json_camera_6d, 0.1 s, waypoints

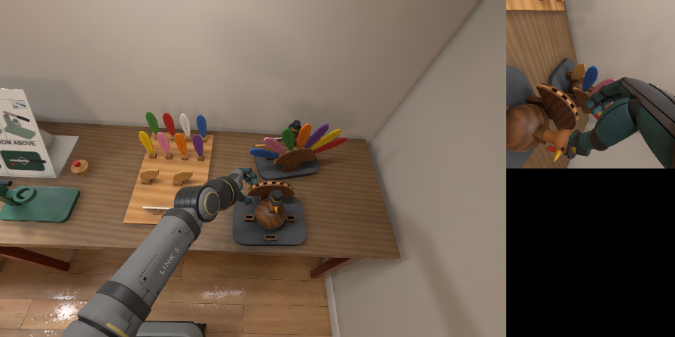R -4 59 614, 55 44 71, 1 -85 53, 42, tips 13 12 105, 18 67 106, 3 67 106. Base. Camera 770, 6 -53 -85
{"arm": {"position": [-0.004, 0.059, 0.614], "rotation": [-0.832, 0.284, 0.476, 0.010, -0.851, 0.525], "gripper": 0.042, "thumb": [0.013, 0.012, 0.105], "index": [0.018, 0.067, 0.106], "middle": [0.003, 0.067, 0.106]}, "base": [0.000, 0.000, 0.000]}

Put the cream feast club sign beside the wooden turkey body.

{"arm": {"position": [-0.118, 0.073, 0.645], "rotation": [-0.798, 0.313, 0.514, 0.009, -0.847, 0.531], "gripper": 0.042, "thumb": [0.013, 0.012, 0.105], "index": [0.018, 0.069, 0.106], "middle": [0.003, 0.068, 0.105]}, "base": [0.000, 0.000, 0.000]}
